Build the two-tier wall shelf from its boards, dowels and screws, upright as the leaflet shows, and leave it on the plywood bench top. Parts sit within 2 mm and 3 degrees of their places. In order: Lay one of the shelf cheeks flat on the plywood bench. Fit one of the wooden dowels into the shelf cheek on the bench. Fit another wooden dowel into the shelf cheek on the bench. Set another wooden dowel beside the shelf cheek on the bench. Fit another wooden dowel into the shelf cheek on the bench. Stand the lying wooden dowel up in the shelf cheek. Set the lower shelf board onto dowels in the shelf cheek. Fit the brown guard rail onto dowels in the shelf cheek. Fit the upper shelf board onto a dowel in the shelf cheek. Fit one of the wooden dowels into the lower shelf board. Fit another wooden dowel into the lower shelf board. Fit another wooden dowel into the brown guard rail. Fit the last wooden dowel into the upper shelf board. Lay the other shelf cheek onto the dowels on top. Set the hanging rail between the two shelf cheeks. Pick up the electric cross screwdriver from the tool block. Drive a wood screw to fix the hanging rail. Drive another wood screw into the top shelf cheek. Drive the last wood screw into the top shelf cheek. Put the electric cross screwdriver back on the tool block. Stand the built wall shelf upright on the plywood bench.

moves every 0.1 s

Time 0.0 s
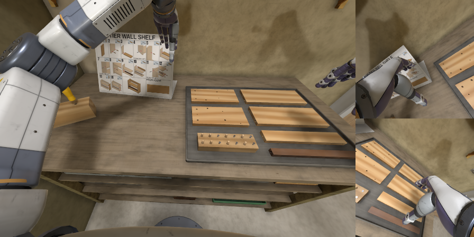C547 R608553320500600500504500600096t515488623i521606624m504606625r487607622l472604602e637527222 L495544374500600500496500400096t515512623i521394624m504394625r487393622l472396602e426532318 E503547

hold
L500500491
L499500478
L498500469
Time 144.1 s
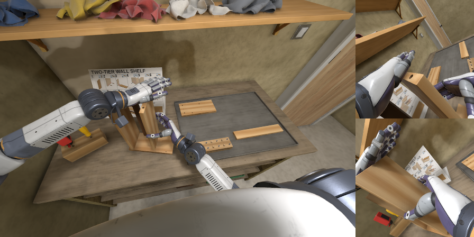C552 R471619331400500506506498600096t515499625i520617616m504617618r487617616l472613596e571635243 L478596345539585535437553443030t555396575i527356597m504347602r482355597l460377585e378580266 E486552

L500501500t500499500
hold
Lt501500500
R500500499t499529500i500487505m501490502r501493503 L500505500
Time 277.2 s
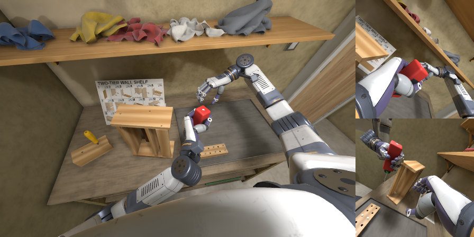C552 R536609362467590471410461479061t515509624i521585626m504585626r488585622l472588609e599592310 L529596329578508562561512422009t521469622i520441623m507450622r485450615l471438610e442633246 E486552

L525528506501518495500
L524529506502518495500
L522532506502519495500
L519533506503518496500
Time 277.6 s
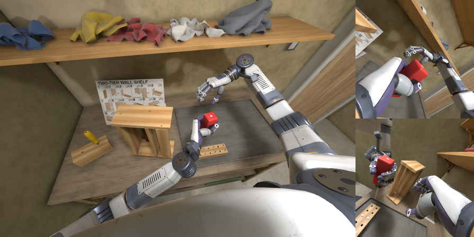C552 R536609362467590471410461479061t515509624i521585626m504585626r488585622l472588609e599592310 L540608331592500540540510409009t521469622i520441623m507450622r485450615l471438610e438632249 E486552

L516533505504517496500
L512529502502512498500
L507525501501507499500e518506482
L504520501500504500500e509502493
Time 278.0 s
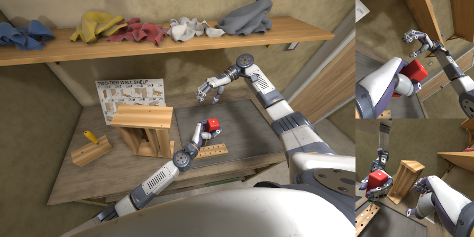C552 R536609362467590471410461479061t515509624i521585626m504585626r488585622l472588609e599592310 L546620332597494523524513404009t521469622i520441623m507450622r485450615l471438610e444634244 E486552

L502522501500503500500e494497510
L500523501e484493521
L499518501e489495515
L499507501499500501500e496498505
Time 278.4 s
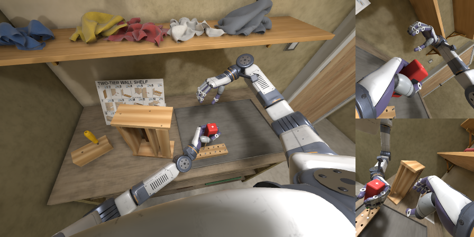C552 R536609362467590471410461479061t515509624i521585626m504585626r488585622l472588609e599592310 L547628332598494520521513403009t521469622i520441623m507450622r485450615l471438610e440632249 E486552

hold
hold
L500500499
L500500500
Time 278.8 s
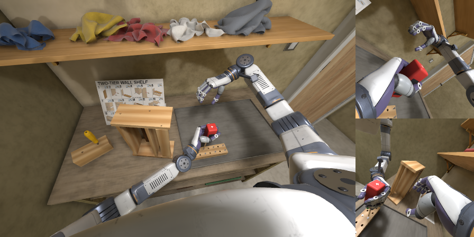C552 R536609362467590471411461479061t515509624i521585626m504585626r488585622l472588609e598592311 L546628332598495520521512403009t521469622i520441623m507450622r485450615l471438610e440632250 E486552

hold
hold
hold
L501500500
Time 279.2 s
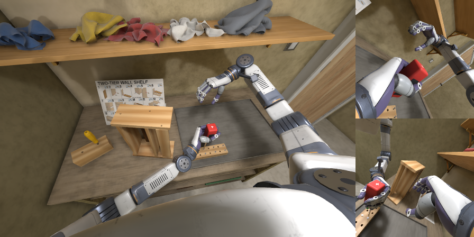C552 R536609362467590471410461479061t515509624i521585626m504585626r488585622l472588609e599592310 L547629332598495520521512403009t521469622i520441623m507450622r485450615l471438610e440632250 E486552

L501502500
L500504500
L500506500
L500507500
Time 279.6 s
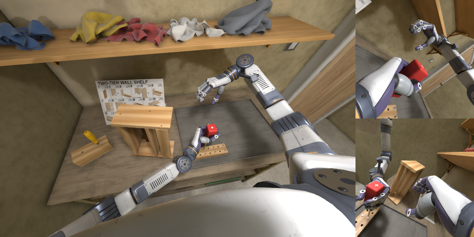C552 R536609362467590471410461479061t515509624i521585626m504585626r488585622l472588609e599592310 L547630332598495520521512403009t521469622i520441623m507450622r485450615l471438610e440632251 E486552

L500506500
L500505500
hold
L500500500
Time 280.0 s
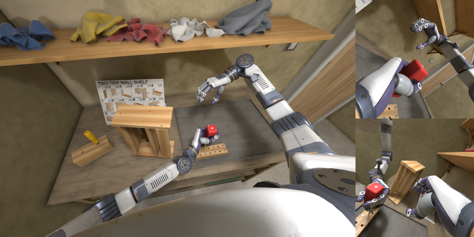C552 R536609362467590471410461479061t515509624i521585626m504585626r488585622l472588609e599592311 L547631332598495520521513403009t521469622i521441623m507450622r485450615l471438610e439631252 E486552

L500495500
L500488500
L500479500
L500476500
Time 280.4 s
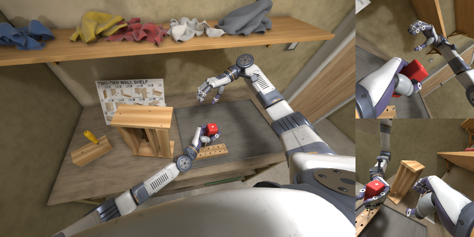C552 R536609362467590471410461479061t515509624i521585626m504585626r488585622l472588609e599592310 L547627332598495520521512403009t521469622i520441623m507450622r485450615l471438610e442633248 E486552

L500475499501500500500e512505486
L500476499e482492524
L499481501e470486540
L498492502e481489527
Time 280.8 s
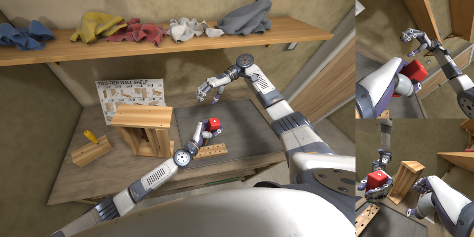C552 R536609362467590471411461479061t515509624i521585626m504585626r488585622l472588609e598592311 L547617332598495520521513403009t521469622i520441623m507450622r485450615l471438610e438631253 E486552

hold
hold
hold
hold
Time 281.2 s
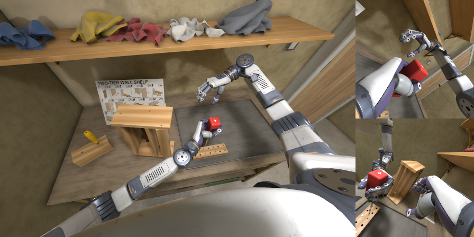C552 R536609362467590471411461479061t515509624i521585626m504585626r488585622l472588609e598592311 L547617332598495520521513403009t521469622i520441623m507450622r485450615l471438610e437630254 E486552

L497490499
L494478496501501499500
L488469486503503496500
L481464476505504493500
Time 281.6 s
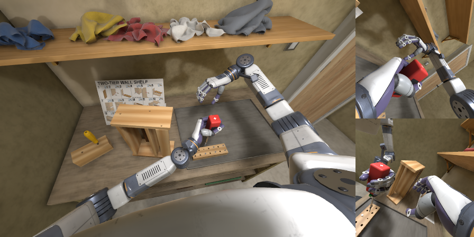C552 R536609362467590471411461479061t515509624i521585626m504585626r488585622l472588609e599592310 L545609329598492518520514403009t521469622i520441623m507450622r485450615l471438610e433629255 E486552

L476462472506506492500
L474460473506508491500
L473460478506510492500
L472458484506512492500
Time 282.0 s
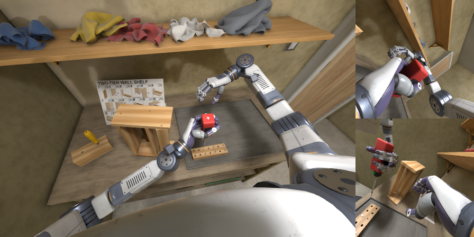C552 R536609362467590471411461479061t515509624i521585626m504585626r488585622l472588609e599592311 L534593318598479507512520403009t521469622i520441623m507450622r485450615l471438610e423630250 E486552

L471456490506514494500
L471456493505515496500
L470454498504516498500
L468455502503517500500e476481523
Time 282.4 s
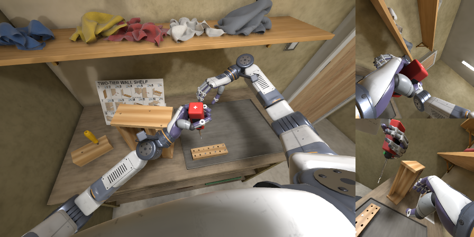C552 R536609362467590471411461479061t515509624i521585626m504585626r488585622l472588609e598592311 L522575314595473485493527404009t521469622i520441623m507450622r485450615l471438610e414626252 E486552

L467455506501517503500e472474528
L466456507500517505500e468466531
L465457508499515508500e462456532
L463460508498513511500e462452527
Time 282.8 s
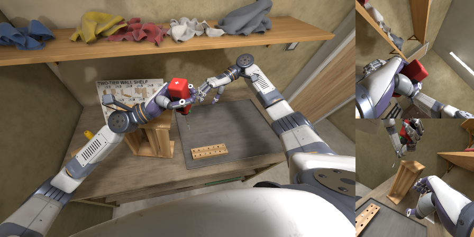C552 R536609362467590471411461479061t515509624i521585626m504585626r488585622l472588609e599592310 L510559315591478465471526408009t521469622i520441623m507450622r485450615l471438610e401612264 E486552

L465464506497511512500e464452520
L468469504497509512500e470457514
L473479503497506510500e477467507
L480491502498505508500e485479502
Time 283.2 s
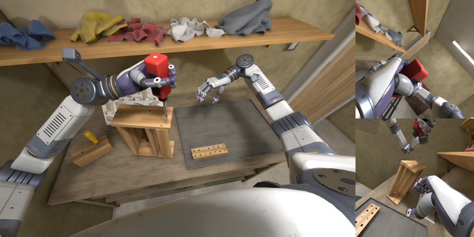C552 R536609362467590471410461479061t515509624i521585626m504585626r488585622l472588609e599592310 L494545317587492452454515413009t521469622i520441623m507450622r485450615l471438610e389595270 E486552

L489504501499503505500
L496512501
L500511500
L501504500
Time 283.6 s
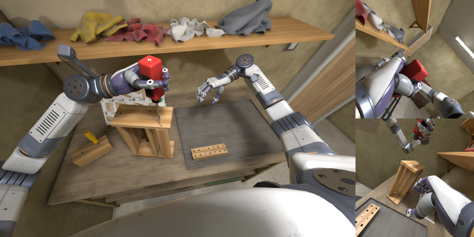C552 R536609362467590471410461479061t515509624i521585626m504585626r488585622l472588609e599592310 L491549317586495450451512414009t521469622i520441623m507450622r485450615l471438610e387595268 E486552

hold
hold
hold
R496503497504501499500e504507497
R491506494508503498500e509509491
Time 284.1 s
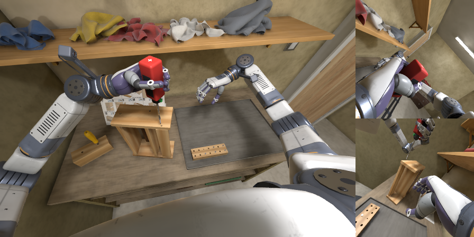C552 R535609362468591473410461479061t515509624i521585626m504585626r488585622l472588609e599592310 L491548317586495450451512414009t521469622i520441623m507450622r485450615l471438610e387594268 E486552

R485510490512505498500
R481512489515506498500
R480517487517506497500
R481518489518506498500
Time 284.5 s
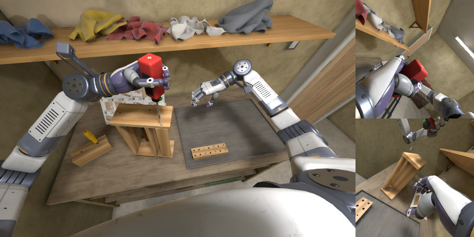C552 R528614358470595494407469479061t515509624i521585626m504585626r488585622l472588609e604595303 L491547317586495450451512414009t521469622i520441623m507450622r485450615l471438610e387594269 E486552

R483520491518505499500
R485521492518504499500
R487521493518504499500
R488522493518504499500
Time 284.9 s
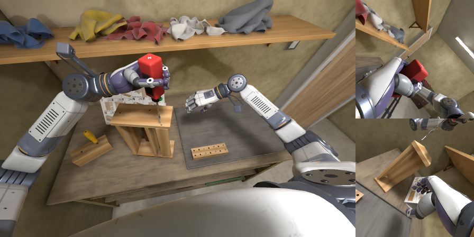C552 R522622356472594521405477478061t515509624i521585626m504585626r488585622l472588609e609599295 L491547317586495450451512414009t521469622i520441623m507450622r485450615l471438610e387594269 E486552

R489522491519503500500
R491521490519503500500
R492519489519503500500
R493518487518503501500
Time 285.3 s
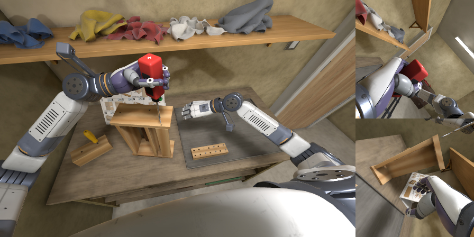C552 R518631353474585546404484477061t515509624i521585626m504585626r488585622l472588609e612603285 L491547317586495450451512414009t521469622i520441623m507450622r485450615l471438610e387594269 E486552

R494517484518503501500
R495516482519504501500
R495514481519504501500
R495512479519503501500
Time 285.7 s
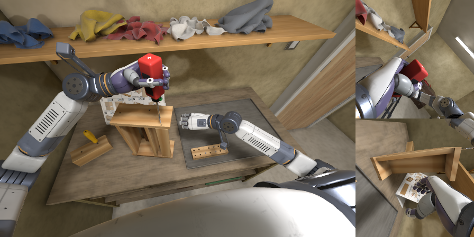C552 R516637347476569568403488478061t515509624i521585626m504585626r488585622l472588609e614608272 L491547317586495450451512414009t521469622i520441623m507450622r485450615l471438610e387594269 E486552

R495510476519503500500
R496509474518504500500
R496508472518504500500
R496507472519504500500
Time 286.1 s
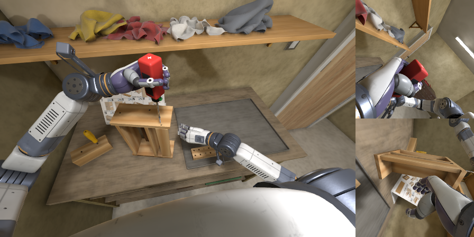C552 R514640337479549585402493481061t515509624i521585626m504585626r488585622l472588609e611615252 L491547317586495450451512414009t521469622i520441623m507450622r485450615l471438610e387594269 E486552

R496505470519505500500
R496503468518505500500
R496502466518505500500
R496502466518504499500
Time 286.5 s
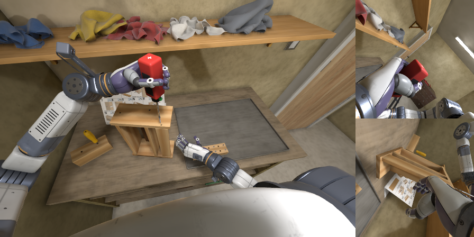C552 R512640325485525596401497486061t515509624i521585626m504585626r488585622l472588609e602618227 L491547317586495450451512414009t521469622i520441623m507450622r485450615l471438610e387594269 E486552

R493503466518505499500
R487504468517505500500
R472507475512506500500
R458509486507506500500
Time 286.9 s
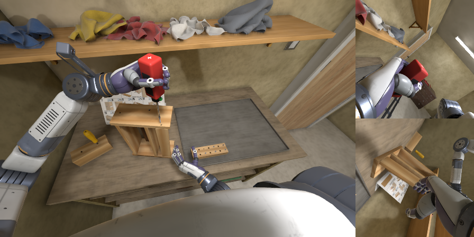C552 R507641312493503600400500493061t515509624i521585626m504585626r488585622l472587609e588617208 L491547317586495450451512414009t521469622i520441623m507450622r485450615l471438610e387594269 E486552

R454508494503505500500
R458508498500503500500
R468506500499502500500
R476505502500502500500
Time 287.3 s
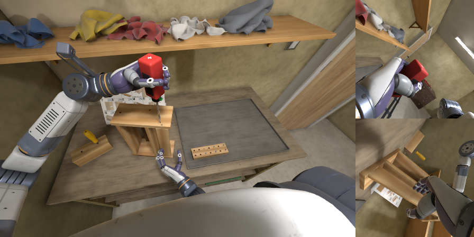C552 R490644310499500600400500499061t515509624i521585626m504585626r488585622l472587609e567621203 L492547317586495450451512414009t521469622i520441623m507450622r485450615l471438610e387594269 E486552

R483503506
R488502509
R494501507499500500500
hold
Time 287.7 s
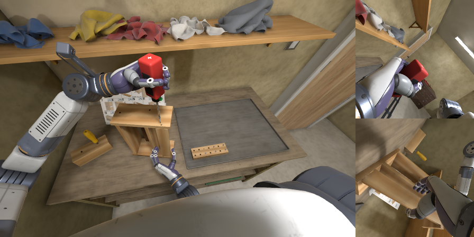C552 R485645313500500600400500500061t515509624i521585626m504585626r488585622l472587609e560623204 L492547317586495450451512414009t521469622i520441623m507450622r485450615l471438610e387594269 E486552

hold
hold
hold
hold
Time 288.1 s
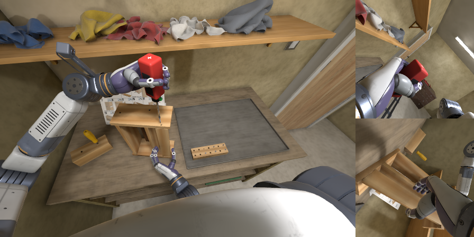C552 R485645313500500600400500500061t515509624i521585626m504585626r488585622l472587609e560623204 L491547317586495450451512414009t521469622i520441623m507450622r485450615l471438610e387594269 E486552

hold
R500500504
R499499508
R500499510
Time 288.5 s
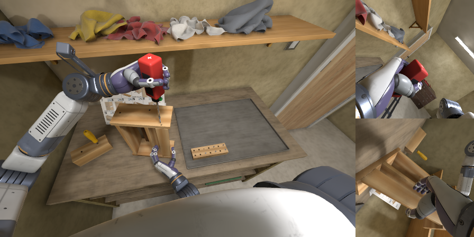C552 R484645315500500600400500500061t515509624i521585626m504585626r488585622l472587609e560624206 L491547317586495450451512414009t521469622i520441623m507450622r485450615l471438610e387594269 E486552

R500499511
R500500511
R500500509
R500500505
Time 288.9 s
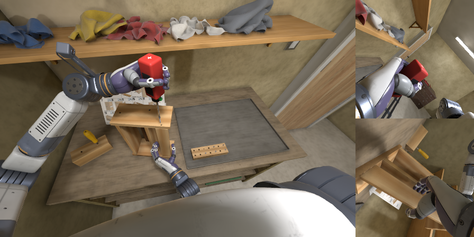C552 R484645320500500600400500500061t515509624i521585626m504585626r488585622l472587609e560626209 L491547317586495450451512414009t521469622i520441623m507450622r485450615l471438610e387594269 E486552

R500500502
hold
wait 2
Rt500505500i500496500m500495500r500495500l500495500
R499500499
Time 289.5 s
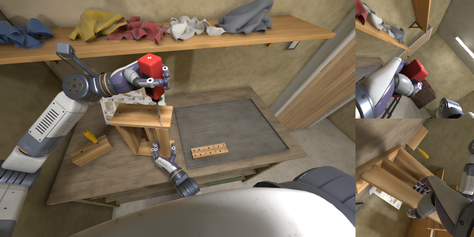C552 R484645320500500600400500500056t515511624i521582626m504582626r488583622l472584610e560626210 L491547317586495450451512414009t521469622i520441623m507450622r485450615l471438610e387594269 E486552

R498500499t500505500m500495500r500495500l500496500
R498500500t500504500i500495500m500495500r500495500l500496500
R498500500t500504500m500495500r500495500l500496500
Rt500504500i500494500m500494500r500495500l500496500e501501502
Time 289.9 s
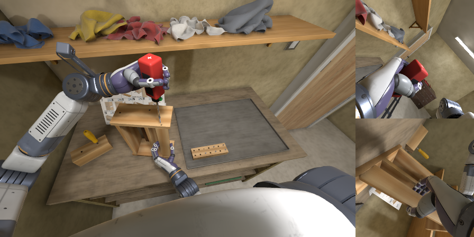C552 R484645320500500600400500500048t515514624i521577626m504577626r488577622l472579609e559626210 L491547317586495450451512414009t521469622i520441623m507450622r485450615l471438610e387594269 E486552

Rt500499500i500494500m500500499r500498500l500496500
Rt500501500i500498500m500499500l500495500
Rt502525495i500488497m500493498r500497499l500495500
Rt505548483i499476493m500486496r500494499
